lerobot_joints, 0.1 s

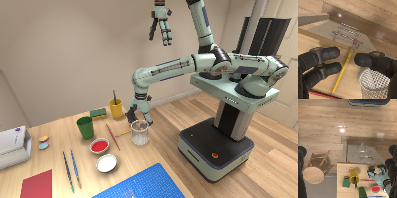R joints -9 12 9 84 -57 110 -107, 518 -234 404, 0 0 -100, 0 100 0, 152, tips 0 -92 177, 15 90 178, -15 90 178. L joints -13 77 9 37 -54 82 -63, 795 6 19, 9 -2 -100, -41 91 -6, 23, tips 0 24 159, 15 -22 160, -15 -22 160. Torso joints 415. Camera 1072 600 582, -43 -74 -52, -86 50 0
{"right_j1.pos": -9.0, "right_j2.pos": 12.1, "right_j3.pos": 8.7, "right_j4.pos": 83.7, "right_j5.pos": -56.6, "right_j6.pos": 110.4, "right_j7.pos": -107.2, "right_grip.pos": 100, "right_thumb_x.pos": 0.0, "right_thumb_y.pos": -91.8, "right_thumb_z.pos": 176.7, "right_index_x.pos": 15.2, "right_index_y.pos": 90.1, "right_index_z.pos": 178.2, "right_middle_x.pos": -15.2, "right_middle_y.pos": 90.1, "right_middle_z.pos": 178.2, "left_j1.pos": -13.5, "left_j2.pos": 77.0, "left_j3.pos": 9.4, "left_j4.pos": 36.6, "left_j5.pos": -54.2, "left_j6.pos": 82.5, "left_j7.pos": -63.1, "left_grip.pos": 15, "left_thumb_x.pos": 0.0, "left_thumb_y.pos": 23.5, "left_thumb_z.pos": 158.5, "left_index_x.pos": 15.2, "left_index_y.pos": -21.7, "left_index_z.pos": 160.3, "left_middle_x.pos": -15.2, "left_middle_y.pos": -21.7, "left_middle_z.pos": 160.3, "t1.pos": 415.4}

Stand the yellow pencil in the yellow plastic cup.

{"right_j1.pos": -9.0, "right_j2.pos": 12.1, "right_j3.pos": 8.7, "right_j4.pos": 83.7, "right_j5.pos": -56.6, "right_j6.pos": 110.4, "right_j7.pos": -107.2, "right_grip.pos": 100, "right_thumb_x.pos": 0.0, "right_thumb_y.pos": -91.7, "right_thumb_z.pos": 176.7, "right_index_x.pos": 15.2, "right_index_y.pos": 90.1, "right_index_z.pos": 178.2, "right_middle_x.pos": -15.2, "right_middle_y.pos": 90.1, "right_middle_z.pos": 178.2, "left_j1.pos": -13.3, "left_j2.pos": 77.5, "left_j3.pos": 9.4, "left_j4.pos": 36.3, "left_j5.pos": -54.1, "left_j6.pos": 82.1, "left_j7.pos": -63.1, "left_grip.pos": 15, "left_thumb_x.pos": 0.0, "left_thumb_y.pos": 23.5, "left_thumb_z.pos": 158.6, "left_index_x.pos": 15.2, "left_index_y.pos": -22.0, "left_index_z.pos": 160.4, "left_middle_x.pos": -15.2, "left_middle_y.pos": -22.0, "left_middle_z.pos": 160.4, "t1.pos": 415.4}
